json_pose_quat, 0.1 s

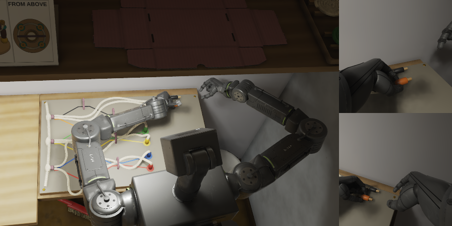R 543 -284 85, 8 57 -82, 99 -14 0, 14, tips 13 21 105, 12 58 106, 5 37 62, -8 34 55, -18 33 50. L 557 -168 12, -1 -57 -82, -100 1 0, 5, tips 14 -27 104, 13 -51 105, 6 -37 59, -9 -34 53, -18 -33 48. Base. Camera -323 307 1385, 50 -27 -82, -28 -95 14
{"right": {"position": [0.543, -0.284, 0.085], "rotation": [0.198, -0.718, -0.627, -0.228], "gripper": 0.014, "thumb": [0.013, 0.021, 0.105], "index": [0.012, 0.058, 0.106], "middle": [0.005, 0.037, 0.062], "ring": [-0.008, 0.034, 0.055], "little": [-0.018, 0.033, 0.050]}, "left": {"position": [0.557, -0.168, 0.012], "rotation": [0.215, 0.671, -0.678, 0.210], "gripper": 0.005, "thumb": [0.014, -0.027, 0.104], "index": [0.013, -0.051, 0.105], "middle": [0.006, -0.037, 0.059], "ring": [-0.009, -0.034, 0.053], "little": [-0.018, -0.033, 0.048]}, "base": [0.000, 0.000, 0.000]}

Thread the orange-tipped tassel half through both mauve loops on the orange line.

{"right": {"position": [0.543, -0.284, 0.084], "gripper": 0.013, "index": [0.012, 0.057, 0.105], "middle": [0.005, 0.037, 0.063]}, "left": {"position": [0.558, -0.168, 0.012], "gripper": 0.000, "thumb": [0.014, -0.032, 0.103], "index": [0.014, -0.047, 0.104], "middle": [0.005, -0.037, 0.058], "ring": [-0.009, -0.034, 0.052], "little": [-0.018, -0.033, 0.047]}}
